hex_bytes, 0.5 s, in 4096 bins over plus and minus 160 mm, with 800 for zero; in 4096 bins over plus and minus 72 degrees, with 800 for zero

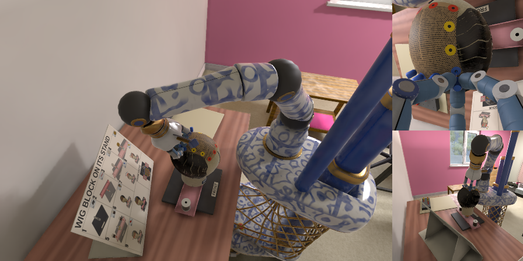R -38 510 432, 32 88 35, -78 45 -44, 4, tips 0 -10 145, 8 5 146, -9 5 146. Base. Camera 823, 2 71 70, 100 -2 0

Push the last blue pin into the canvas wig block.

7ED7DF8BE7F380A7FDCD78008008008008008008027F57F2800800800
